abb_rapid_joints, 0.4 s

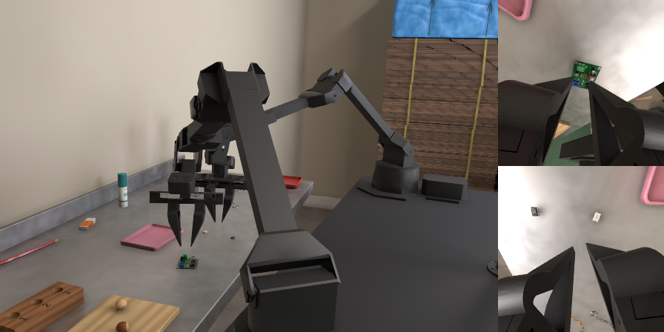R joints 48 48 61 0 70 119, 427 -63 35, 0 1 -100, 95 32 1, 16. L joints 47 45 66 -5 83 162, 404 129 46, -11 23 -97, -92 -40 0, 20. Camera -74 901 417, 39 -89 -23, -91 -41 3
T_ROB_R: MoveAbsJ [47.9,48.0,61.0,0.2,70.5,119.1], vmax, fine, tool0;
T_ROB_R: g_MoveTo 15.9;
T_ROB_L: MoveAbsJ [46.7,44.8,66.3,-4.7,83.2,161.6], vmax, fine, tool0;
T_ROB_L: g_MoveTo 20.3;

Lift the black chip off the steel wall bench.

T_ROB_R: MoveAbsJ [48.8,46.6,63.8,0.2,69.5,125.6], vmax, fine, tool0;
